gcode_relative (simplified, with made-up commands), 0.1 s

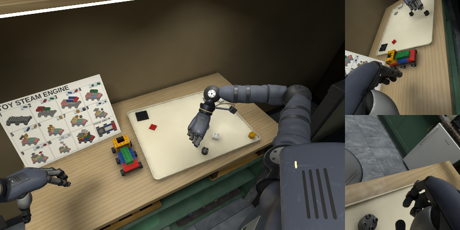R 364 -374 79, 2 6 -100, 1 100 6, 12, tips 17 28 106, 18 66 107, 6 43 74, -10 40 66, -22 39 59. L 614 131 254, 0 0 -100, 8 100 0, 96, tips 15 12 123, 21 -106 124, 4 -106 125, -13 -107 122, -28 -104 102. Base. Camera 216 192 818, 32 -63 -71, -89 -46 2

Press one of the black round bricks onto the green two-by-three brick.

T1 G91 G1 X-7.5 Y-3.9 Z-4.7 A0.1 B0.1 C0.9 S12.2
